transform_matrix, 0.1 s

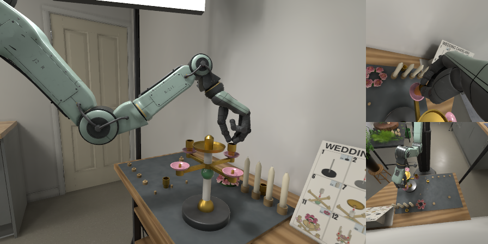R 703 -208 1112, -1 0 -100, 81 -58 -1, 1, tips 20 48 147, 30 68 149, 8 68 149, -13 48 78. Base. Camera 211 -643 1277, 55 82 -18, 83 -55 3
matrix: 0.583 0.813 -0.005 0.703 0.813 -0.583 0.001 -0.208 -0.002 -0.005 -1.000 1.112; gripper: 0.001; thumb: 0.020 0.048 0.147; index: 0.030 0.068 0.149; middle: 0.008 0.068 0.149; ring: -0.013 0.048 0.078
base: 0.000 0.000 0.000

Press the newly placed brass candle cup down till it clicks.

matrix: 0.583 0.813 -0.005 0.703 0.813 -0.583 0.001 -0.208 -0.002 -0.005 -1.000 1.106; gripper: 0.010; thumb: 0.019 0.041 0.149; index: 0.031 0.072 0.150; middle: 0.008 0.071 0.150; ring: -0.013 0.048 0.080
